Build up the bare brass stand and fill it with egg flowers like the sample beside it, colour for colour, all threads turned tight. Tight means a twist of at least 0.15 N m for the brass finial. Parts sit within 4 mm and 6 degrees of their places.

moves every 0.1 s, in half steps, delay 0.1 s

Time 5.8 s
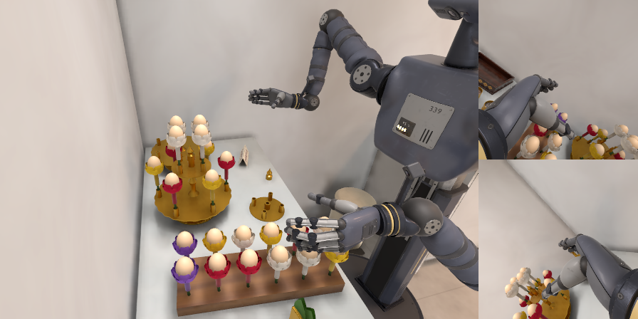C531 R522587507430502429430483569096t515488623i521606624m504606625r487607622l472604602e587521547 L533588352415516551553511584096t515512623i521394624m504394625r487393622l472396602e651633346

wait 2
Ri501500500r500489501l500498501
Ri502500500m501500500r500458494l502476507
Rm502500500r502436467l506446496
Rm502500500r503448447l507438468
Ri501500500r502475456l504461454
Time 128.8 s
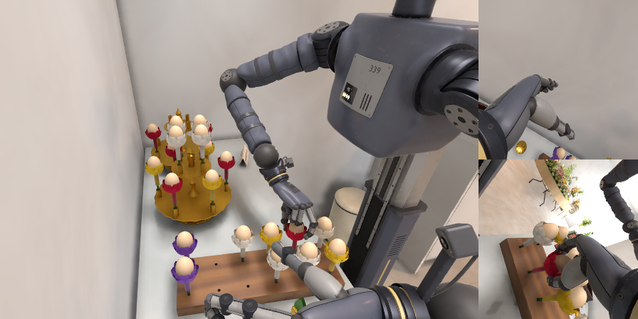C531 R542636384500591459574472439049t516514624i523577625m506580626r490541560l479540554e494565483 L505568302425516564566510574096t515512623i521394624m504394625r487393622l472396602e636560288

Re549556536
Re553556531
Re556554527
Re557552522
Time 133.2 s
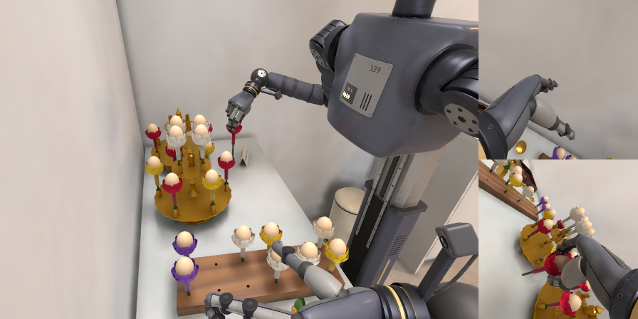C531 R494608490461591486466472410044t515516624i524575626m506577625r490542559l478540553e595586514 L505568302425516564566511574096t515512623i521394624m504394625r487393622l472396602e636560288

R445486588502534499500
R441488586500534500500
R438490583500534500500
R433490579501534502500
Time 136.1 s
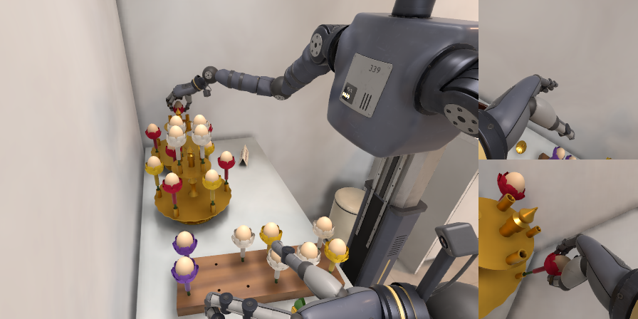C531 R429615545469592524407476474044t515517624i524574626m506577625r490542559l478540553e542580522 L505568302425516564566511574096t515512623i521394624m504394625r487393622l472396602e636560288

hold
hold
hold
R502510499
R502520499
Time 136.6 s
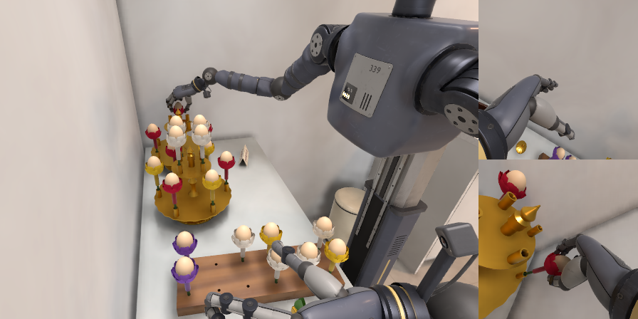C531 R429616545469592524407476474044t515517624i524574626m506577625r490542559l478540553e542580522 L505568302425516564566511574096t515512623i521394624m504394625r487393622l472396602e636560288

R503522498
R503514498
R503508498
hold
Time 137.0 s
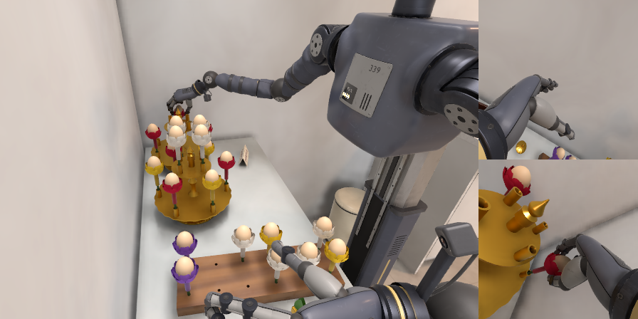C531 R430620545469592524407476474044t515517624i524574626m506577625r490542559l478540553e543582521 L505568302425516564566511574096t515512623i521394624m504394625r487393622l472396602e636560288

hold
Rt501502500i500498500m500499500
Rt499500500i500499500m500500501
Rt500498500i500502500m500502500
Rt500497500i500503500m500503500
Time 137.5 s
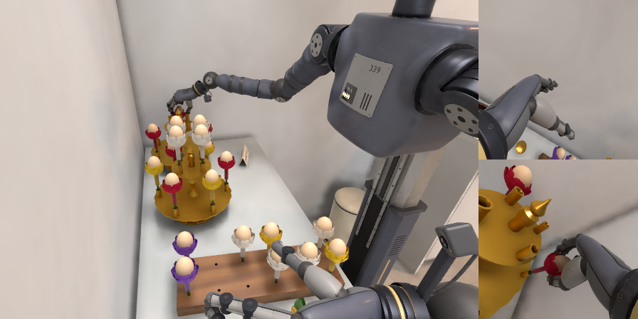C531 R430620545469592524407475474045t515516624i524575626m506577626r490542559l478540553e543582521 L505568302425516564566511574096t515512623i521394624m504394625r487393622l472396602e636560288

Rt500496500i500504500m500504500
Rt500493500i500510500m500508500r500500502l500500502
Rt500486500i500516500m500514500r500498503l500500503
Rt500488500r500498504l500500503
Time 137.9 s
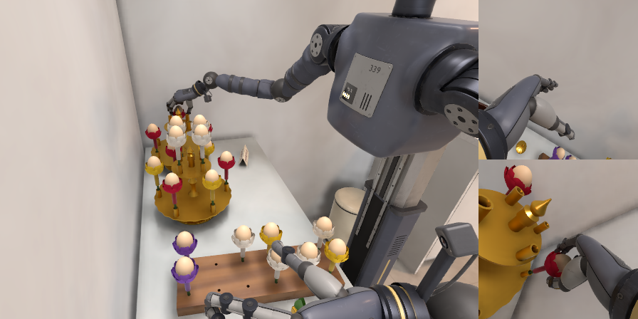C531 R430620545469592524407476474054t515512624i524580626m506582626r490542559l478540553e543582521 L505568302425516564566511574096t515512623i521394624m504394625r487393622l472396602e636560288

Rt500492500r500498503l500500503
Rr500499503
Rr500500502
Rr500500502l500500501
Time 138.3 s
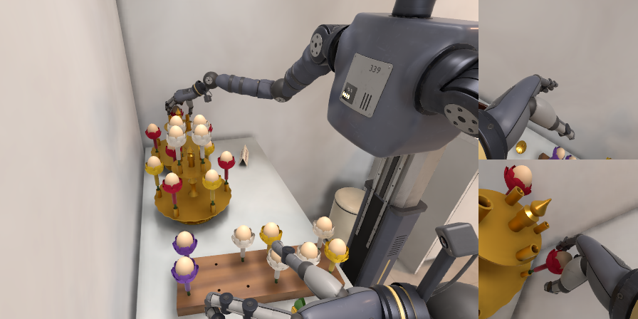C531 R430620545469592524407476474078t515500624i524593626m506594625r490539564l478540558e543582521 L505568302425516564566511574096t515512623i521394624m504394625r487393622l472396602e636560288

R500488500
R500468500r500501502
R503448498500496500500l501499501
R508436493502490499500
